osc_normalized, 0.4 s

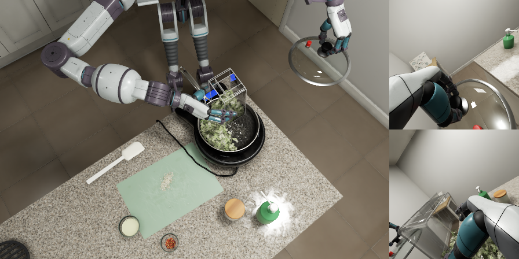R 663 17 1173, -27 91 -32, 96 28 -1, 119, tips 21 -15 151, 29 132 152, 5 119 156. L 536 478 1224, 1 0 -100, -93 -38 -1, 32, tips 21 -29 153, 34 -82 154, 9 -81 154. Base. Camera 1247 -213 2250, -41 8 -91, 21 98 0

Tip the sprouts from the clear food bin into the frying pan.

[0.000, 0.000, 0.000, 0.000, 0.000, 0.000, -0.77, 0.000, 0.000, 0.000, 0.000, 0.000, 0.000, 0.000, 0.000, 0.000, 0.000, 0.000, 0.000, 0.000, 0.000, 0.000, 0.71, 0.000, 0.000, 0.000, 0.000, 0.000, 0.000, 0.000, 0.000, 0.000, 0.000, 0.000, 0.000]
